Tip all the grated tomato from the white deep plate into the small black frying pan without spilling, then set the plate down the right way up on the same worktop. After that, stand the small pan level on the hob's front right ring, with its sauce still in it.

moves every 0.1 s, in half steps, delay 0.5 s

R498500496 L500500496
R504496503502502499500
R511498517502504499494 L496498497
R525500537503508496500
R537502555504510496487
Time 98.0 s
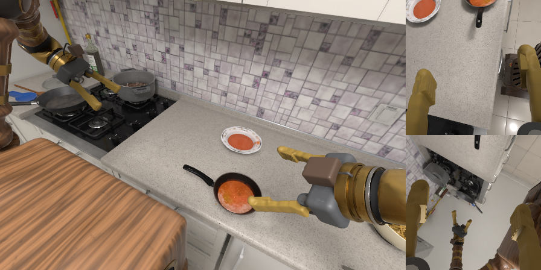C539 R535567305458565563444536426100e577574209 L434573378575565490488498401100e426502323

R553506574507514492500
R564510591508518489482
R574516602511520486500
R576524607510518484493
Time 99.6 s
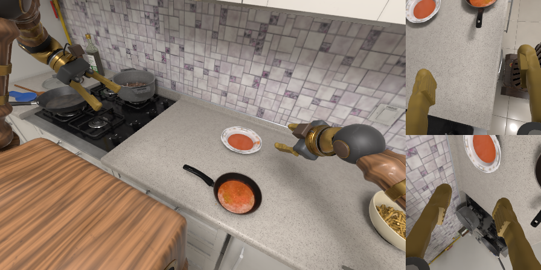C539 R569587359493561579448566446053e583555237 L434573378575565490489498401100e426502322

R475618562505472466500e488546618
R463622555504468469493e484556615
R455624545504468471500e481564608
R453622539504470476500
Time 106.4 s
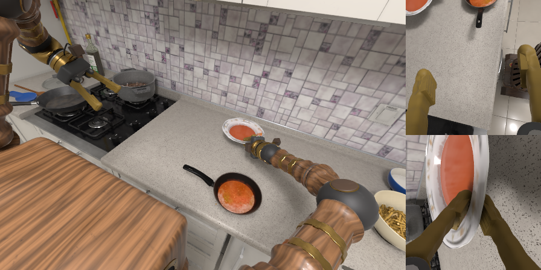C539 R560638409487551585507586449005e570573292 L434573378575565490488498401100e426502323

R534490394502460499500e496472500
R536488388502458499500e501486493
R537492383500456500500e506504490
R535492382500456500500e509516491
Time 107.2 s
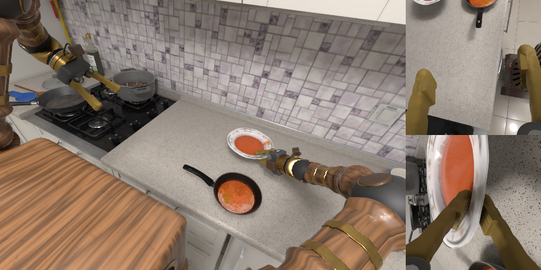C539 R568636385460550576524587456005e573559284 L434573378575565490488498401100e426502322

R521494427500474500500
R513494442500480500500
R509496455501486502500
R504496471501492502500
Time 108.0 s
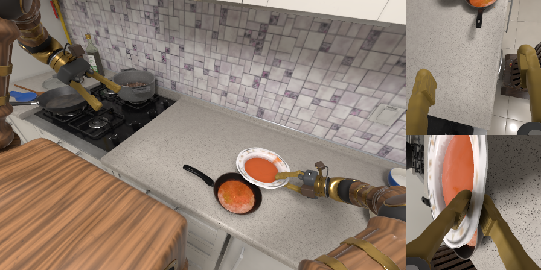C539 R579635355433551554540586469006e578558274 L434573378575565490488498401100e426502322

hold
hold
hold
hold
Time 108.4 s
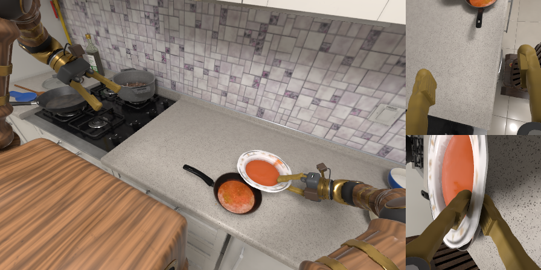C539 R579635354432551553540586469006e578559274 L434573378575565490488498401100e426502322

R498494496501500502500
hold
hold
hold
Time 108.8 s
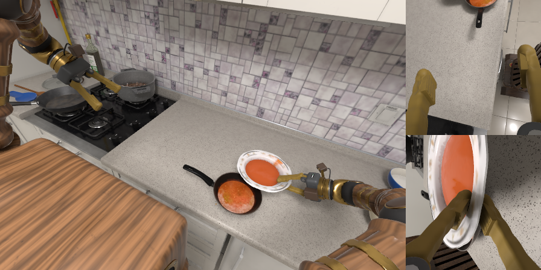C539 R579635354432551553540586469006e578559274 L434573378575566490488498401100e426502322

hold
hold
hold
hold
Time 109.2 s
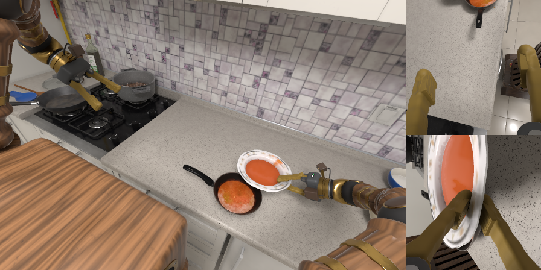C539 R579635354432551552540586469006e578559274 L434573378575566490488498401100e426502322

hold
hold
R497490495504500498500
R497488495507500492500
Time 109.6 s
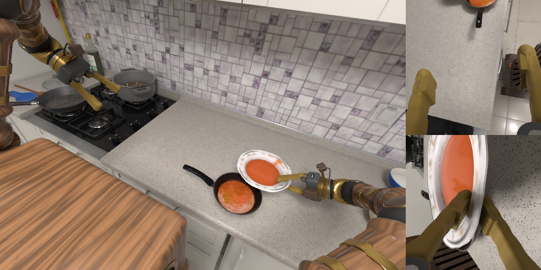C539 R579635354432551552540586469006e578559274 L434573378575566490488498401100e426502322

R497484495511500486500
R497480495515500481500
R498478496518500478500
R500478496518500478500
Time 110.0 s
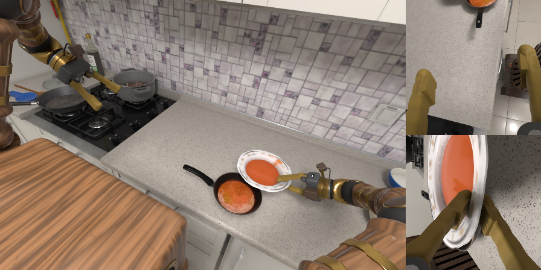C539 R579635354432551552541586469006e578559274 L434573378575566490488498401100e426502322

R499478494516500479500
R496480493514500479500
R496480493515502481500
R495480494513500482500
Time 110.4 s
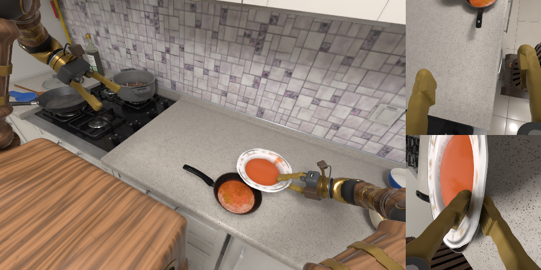C539 R579633354436554555548584474006e578556272 L434573378575565490488498401100e426502322

R494480492513500482500
R494480492513500482500
R494480492513500482500
R494480492514500484500
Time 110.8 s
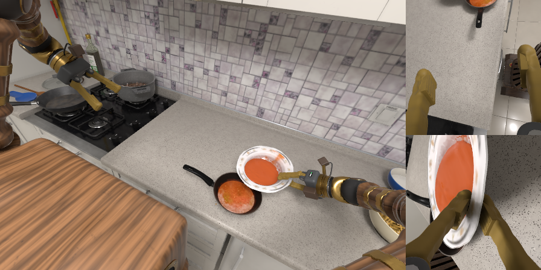C539 R579631354444557560559578481006e579551266 L434573378575566490488498401100e426502322

R493480490513500482500
R491480491515500481500
R490476489514500479500
R490476489516500479500
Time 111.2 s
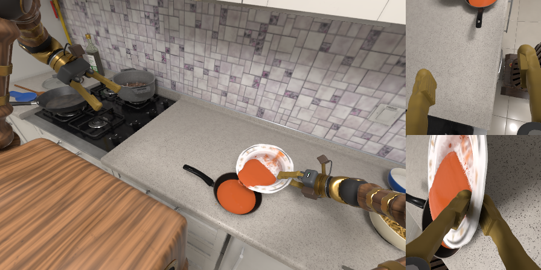C539 R578628354451558564568572487006e579548261 L434573378575565490488498401100e426502322

R489474487517500476500
R489472487519500475500
R487470487520500472500
R483468484520500472500
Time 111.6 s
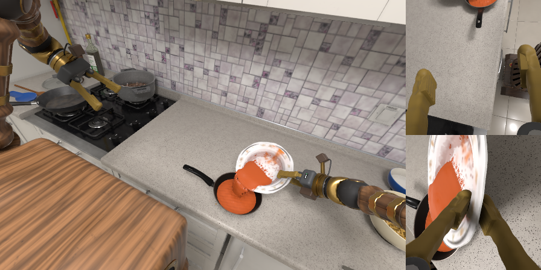C539 R577626353457559569576565492006e580546255 L434573378575565490488498401100e426502322

R482466482521500470500
R481466480521500470500
R481468480521500470500
R481470480520500472500
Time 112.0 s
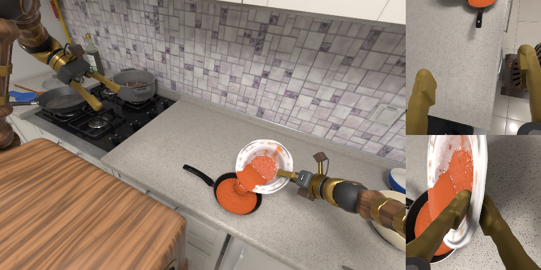C539 R576622352466557574585553497006e580545248 L434573378575566490488498401100e426502322

R484474481517500476500
R485476483515500481500
R487480484512500485500
R490482485511500486500
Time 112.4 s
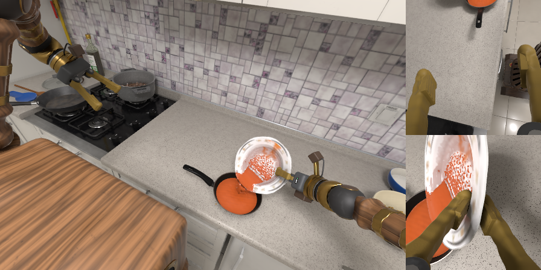C539 R573617350477553582594535503005e581548237 L434573378575566490488498401100e426502322

R490484485509500487500
R490484485509500487500
R490484485510500488500
R490484485510502488500
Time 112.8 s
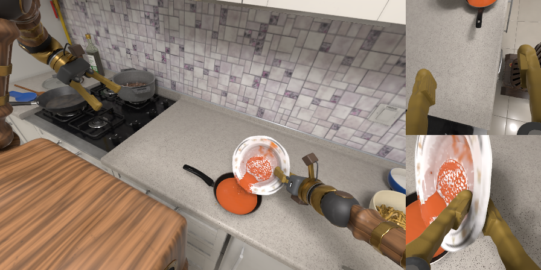C539 R570614349484548586597522506005e581551230 L434573378575565490488498401100e426502322

R489484483508502489500
R491486482508502489500
R492488484507500492500
R496490487505500493500
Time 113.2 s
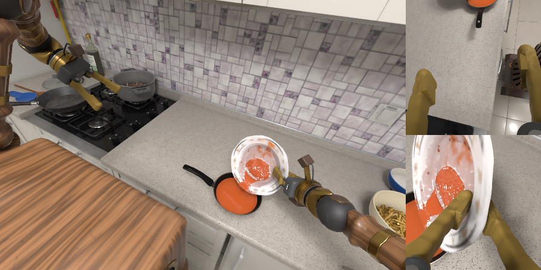C539 R569613348488545588599514507004e581554227 L434573378575565490488498401100e426502322

R498490487
hold
hold
hold
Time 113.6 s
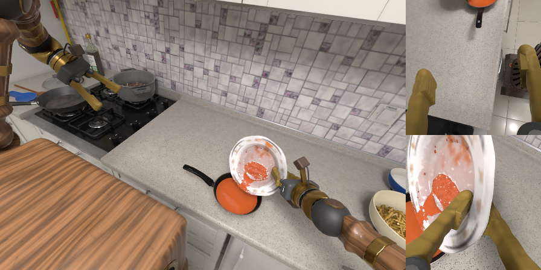C539 R567612347491542590600507506004e581557225 L434573378575565490488498401100e426502322

hold
hold
hold
R500492487
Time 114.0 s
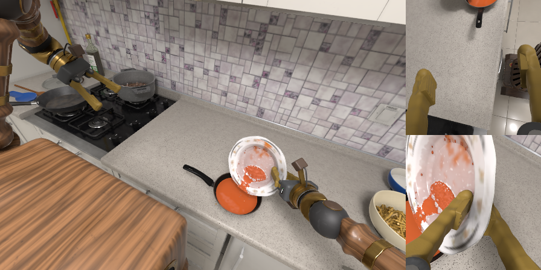C539 R567611346492542591600505507004e581558224 L434573378575565490488498401100e426502322

hold
hold
hold
hold
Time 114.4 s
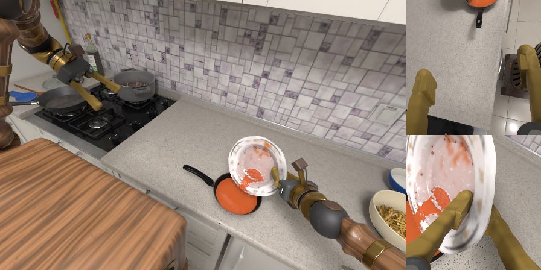C539 R567611346492542591600505507004e581558224 L434573378575565490488498401100e426502322

hold
hold
hold
hold
